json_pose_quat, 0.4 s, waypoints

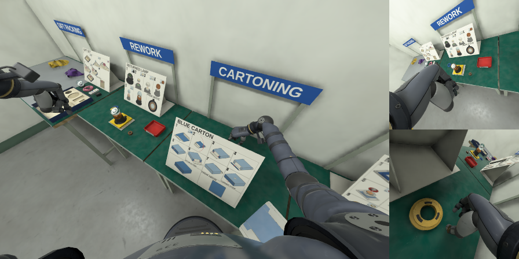R 551 -300 42, 0 0 -100, 34 94 0, 23, tips 15 20 125, 15 73 125, 6 44 75, -10 40 66, -21 39 60. L 485 372 423, 0 0 -100, -100 0 0, 0, tips 21 -44 80, 17 -48 125, 6 -43 75, -10 -40 66, -22 -39 60. Base. Head -6 50. Camera 127 -8 712, 64 -7 -77, -10 -99 0
{"right": {"position": [0.551, -0.300, 0.042], "rotation": [0.000, -0.172, -0.985, 0.000], "gripper": 0.023, "thumb": [0.015, 0.020, 0.125], "index": [0.015, 0.073, 0.125], "middle": [0.006, 0.044, 0.075], "ring": [-0.010, 0.040, 0.066], "little": [-0.021, 0.039, 0.060]}, "left": {"position": [0.485, 0.372, 0.423], "rotation": [0.000, 0.707, -0.707, 0.000], "gripper": 0.000, "thumb": [0.021, -0.044, 0.080], "index": [0.017, -0.048, 0.125], "middle": [0.006, -0.043, 0.075], "ring": [-0.010, -0.040, 0.066], "little": [-0.022, -0.039, 0.060]}, "base": [0.000, 0.000, 0.000], "head": [-0.104, 0.873]}

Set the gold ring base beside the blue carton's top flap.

{"right": {"position": [0.477, -0.322, 0.039], "index": [0.015, 0.073, 0.126]}, "left": {"position": [0.485, 0.372, 0.424], "thumb": [0.021, -0.045, 0.080], "ring": [-0.010, -0.040, 0.067]}}
